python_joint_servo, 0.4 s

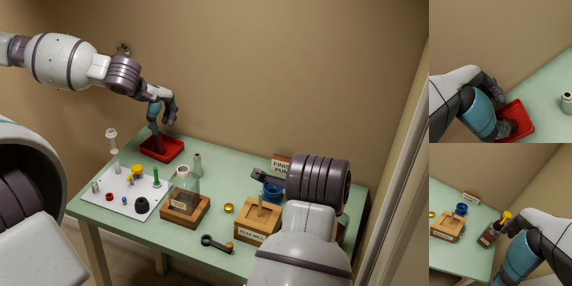R joints 4 48 29 131 53 -91 14, 483 -478 256, 0 0 -100, 100 0 0, 119, tips 21 -14 152, 30 130 154, 6 130 155. L joints 87 43 -92 109 38 -72 80, 704 116 128, -1 0 -100, -100 -7 1, 42, tips 21 -27 153, 34 -89 155, 9 -89 154. Torso joints 540. Camera -101 -635 918, 65 44 -62, 57 -82 0
right.servo_j([0.077, 0.843, 0.501, 2.281, 0.930, -1.586, 0.246])
right.gripper.move(0.119)
right.move_thumb(0.021, -0.014, 0.152)
right.move_index(0.030, 0.130, 0.154)
right.move_middle(0.006, 0.130, 0.155)
left.servo_j([1.514, 0.757, -1.604, 1.894, 0.663, -1.251, 1.388])
left.gripper.move(0.042)
left.move_thumb(0.021, -0.027, 0.153)
left.move_index(0.034, -0.089, 0.155)
left.move_middle(0.009, -0.089, 0.154)
torso.move(0.540)

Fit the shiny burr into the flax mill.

right.servo_j([0.077, 0.842, 0.503, 2.283, 0.930, -1.587, 0.247])
left.servo_j([1.513, 0.604, -1.600, 1.875, 0.647, -1.361, 1.468])
left.move_middle(0.009, -0.090, 0.154)
